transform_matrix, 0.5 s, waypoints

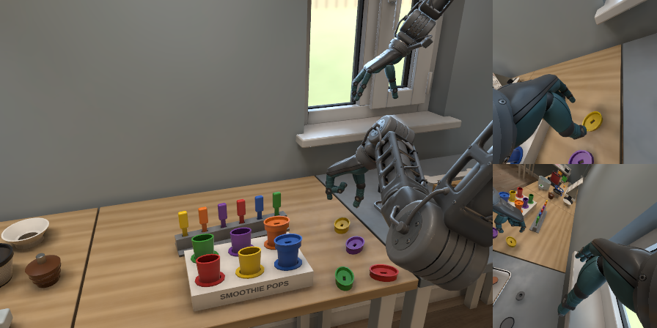R 355 -379 293, 0 0 -100, 91 42 0, 96, tips 15 -12 123, 21 106 124, 4 106 125, -13 107 122. L 378 -65 92, 1 1 -100, -98 22 0, 37, tips 15 -11 124, 15 -83 126, 6 -44 74, -10 -40 66. Base. Camera 235 801 568, 40 -83 -40, -91 -42 -4
right matrix: -0.417 0.909 -0.004 0.355 0.909 0.417 0.000 -0.379 0.001 -0.003 -1.000 0.293; gripper: 0.096; thumb: 0.015 -0.012 0.123; index: 0.021 0.106 0.124; middle: 0.004 0.106 0.125; ring: -0.013 0.107 0.122
left matrix: -0.219 -0.976 0.005 0.378 -0.976 0.219 0.011 -0.065 -0.012 -0.003 -1.000 0.092; gripper: 0.037; thumb: 0.015 -0.011 0.124; index: 0.015 -0.083 0.126; middle: 0.006 -0.044 0.074; ring: -0.010 -0.040 0.066
base: 0.000 0.000 0.000

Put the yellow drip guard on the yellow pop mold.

right matrix: -0.417 0.909 -0.003 0.355 0.909 0.417 0.001 -0.379 0.002 -0.002 -1.000 0.293
left matrix: -0.057 -0.998 -0.009 0.375 -0.998 0.057 0.017 -0.068 -0.016 0.010 -1.000 0.043; ring: -0.010 -0.040 0.065
